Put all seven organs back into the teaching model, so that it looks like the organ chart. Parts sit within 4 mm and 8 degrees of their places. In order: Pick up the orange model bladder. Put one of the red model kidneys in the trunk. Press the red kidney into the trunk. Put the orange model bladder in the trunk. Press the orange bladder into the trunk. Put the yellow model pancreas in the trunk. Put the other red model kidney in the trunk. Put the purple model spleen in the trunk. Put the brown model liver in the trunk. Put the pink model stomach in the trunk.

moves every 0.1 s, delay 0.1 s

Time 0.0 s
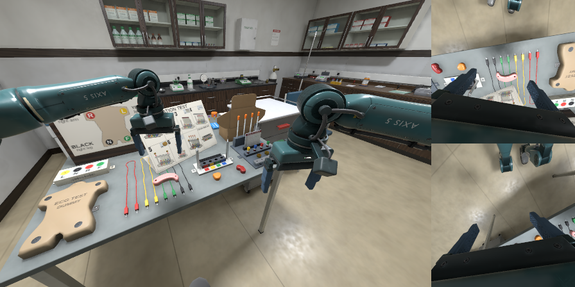C532 R544574314500600499400500491110e614529287 L454570348500600499400500491110e404523292 E495532

hold
B504502498
B515506494
B529511488
B542516483
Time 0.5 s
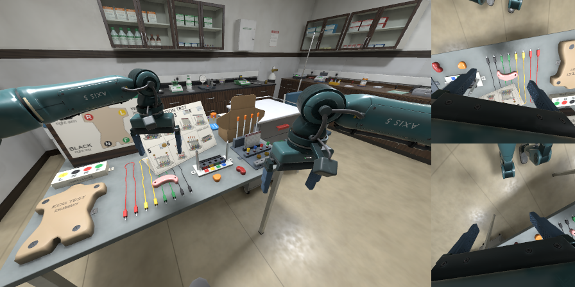C531 R544574314500600500400500491110e614529287 L454570348500600500400500492110e404523291 E495531

B551519479
B555521477
B553520478
B547518481
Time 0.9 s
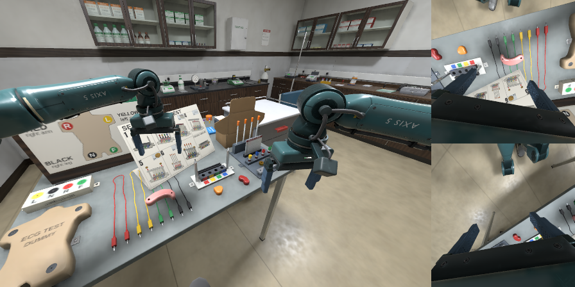C532 R544574314500600499400500491110e615529285 L454570348500600499400500491110e404523289 E495532

B536514485
B522508491
hold
hold
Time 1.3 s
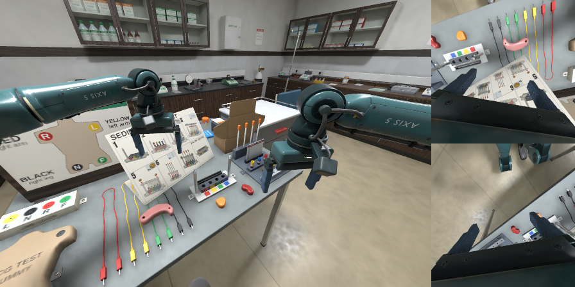C532 R544574314500600499400500491110e614529286 L454570347500600499400500491110e404523291 E495532

hold
hold
hold
hold
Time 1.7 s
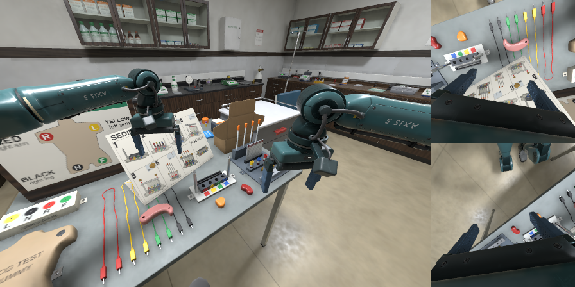C532 R544574314500600499400500491110e614529287 L454570348500600499400500491110e404523292 E495532

hold
L508500499500495500460
L516500498500490500460
L524500496500487500460
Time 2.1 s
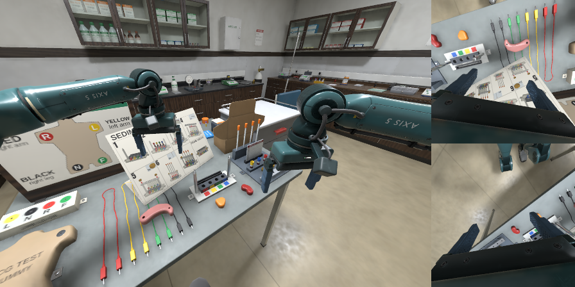C532 R544574314500600499400500491110e614529287 L456570347500600499401500487103e404523293 E495532

L526501496500485500466
L527502496500484500500
L526504497501484500500
L526506496501483500500
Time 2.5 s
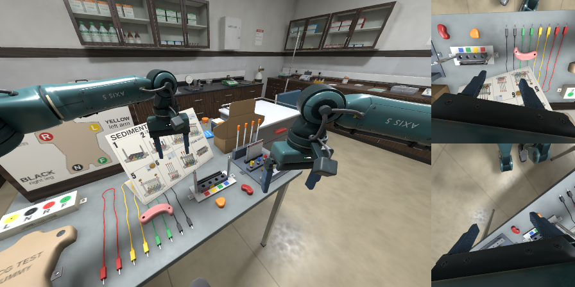C532 R544574314500600499400500491110e614529287 L466571346500600499406500466067e410522295 E495532

L526508496500483499500
L526511496500483499500
L526514497500483500500
L529520496500483500500
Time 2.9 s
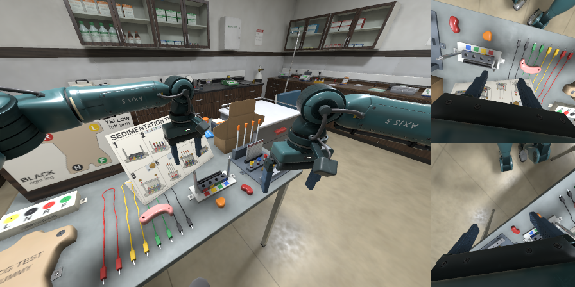C532 R544574314500600499400500491110e614529287 L477575344500600500418500443064e417522298 E495532

L531525496500482500500
L530531495500481500500e521509507
L529535496500481499500e521511507
L528538496500481499500
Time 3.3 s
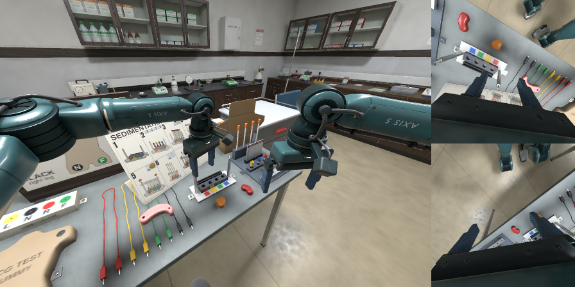C532 R544574314500600499400500491110e614529287 L490586342500600500436499423064e426525302 E495532

L526537496501481500500
L523534496501482500500
L518529498500484499500
L513521499500488499500
